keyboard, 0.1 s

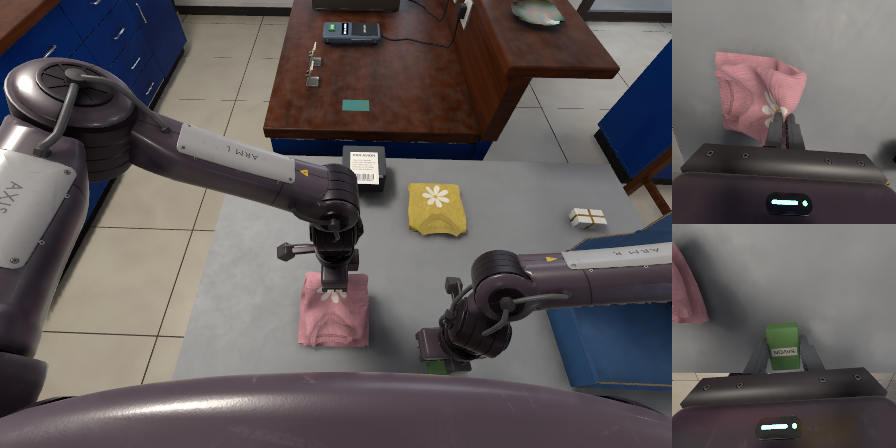R 198 658 117, -1 100 0, 100 0 5, 42. L -3 633 263, 0 100 1, 0 -1 100, 6. Base. Head 0 57. Camera 715, 0 84 54, 100 0 0

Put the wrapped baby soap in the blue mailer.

R> d2 r6 w2 x4 L> d1 r10 s6 x1
